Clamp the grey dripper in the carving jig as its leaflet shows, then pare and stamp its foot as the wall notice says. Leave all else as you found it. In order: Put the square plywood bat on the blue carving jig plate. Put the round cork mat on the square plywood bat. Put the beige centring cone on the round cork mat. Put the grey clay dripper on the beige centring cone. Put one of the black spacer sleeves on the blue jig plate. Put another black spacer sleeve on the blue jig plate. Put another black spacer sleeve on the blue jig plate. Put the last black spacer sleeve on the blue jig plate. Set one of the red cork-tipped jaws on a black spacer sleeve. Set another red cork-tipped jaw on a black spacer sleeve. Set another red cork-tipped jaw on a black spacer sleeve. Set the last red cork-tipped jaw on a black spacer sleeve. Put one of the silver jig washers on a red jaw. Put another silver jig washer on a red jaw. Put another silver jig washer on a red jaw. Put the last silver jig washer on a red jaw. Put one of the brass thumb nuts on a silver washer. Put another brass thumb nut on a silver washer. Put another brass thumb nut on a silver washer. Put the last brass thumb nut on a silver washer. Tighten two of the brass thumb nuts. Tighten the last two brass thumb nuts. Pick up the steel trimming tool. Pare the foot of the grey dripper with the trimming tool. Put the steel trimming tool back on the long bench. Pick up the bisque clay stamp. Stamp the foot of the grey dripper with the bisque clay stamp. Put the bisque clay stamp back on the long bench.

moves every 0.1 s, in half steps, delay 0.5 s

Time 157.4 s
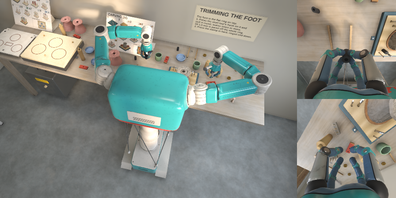C559 R611768462500600500530500595027t500480623i521500623m500520623r480500623e647710399 L497765502500600500589500546014t500513622i514500623m500486623r487500622e424714501

L502498498 B497493429
B497491423
B497489419
R500498498 B497487418
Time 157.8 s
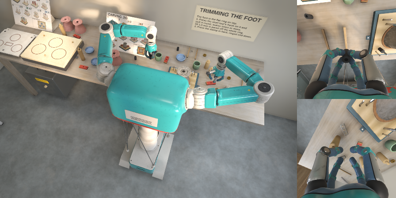C559 R616768447500600500542500591027t500480623i521500623m500520623r480500623e644709377 L508764501500600500594500535014t500513622i514500623m500486623r487500622e439714511

L500496500500502498500 B498484418
B499482419
L500498500500500500500 B499480423
B500478429
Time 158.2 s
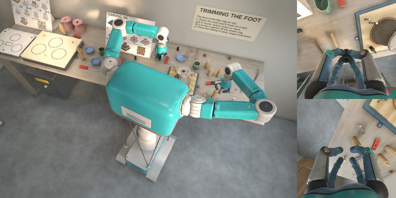C559 R622768422500600500559500581027t500480623i521500623m500520623r480500623e634709347 L527765497500600500599500515014t500513622i514500623m500486623r487500622e462714521

L498498500 B501475434
B502473447
B502472462
R500496502498500500500 B502470472
